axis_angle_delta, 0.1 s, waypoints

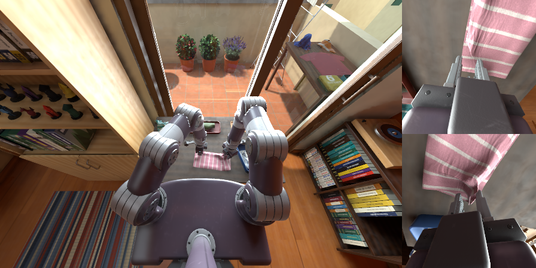R 388 -183 34, 0 0 -100, 86 51 0, 30. L 418 5 29, 1 0 -100, -99 12 -1, 30. Base. Head 0 57. Camera 14 -1 895, 54 0 -84, 0 -100 0

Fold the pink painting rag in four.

right position: -0.4 1.0 2.8; rotation: 0.00 0.00 -1.00 7.7
left position: -0.9 -0.1 2.5; rotation: -0.64 0.76 -0.06 0.2
base: 0.0 -0.1 0.0
head: -0.1 0.0
